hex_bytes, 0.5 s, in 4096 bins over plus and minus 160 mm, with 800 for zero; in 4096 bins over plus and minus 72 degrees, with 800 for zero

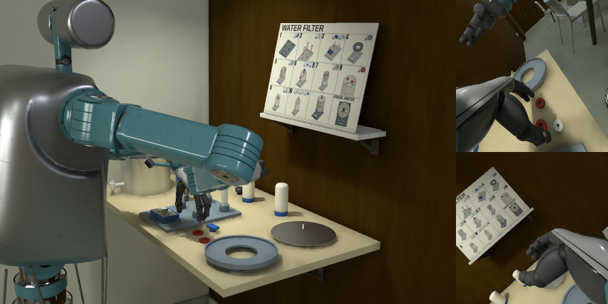R 53 365 1391, 4 14 99, 100 4 -5, 36, tips 15 21 124, 23 72 125, 6 72 125. L -108 543 1507, -3 100 0, -76 -3 65, 76, tips 15 -1 124, 24 -93 125, 6 -92 125. Base. Camera 618, 0 23 97, 100 -1 0

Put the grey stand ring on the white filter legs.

8008008008008008009FB8008008008008008008008008009233228317E47FD6F5339800800800800800800800800800800800800
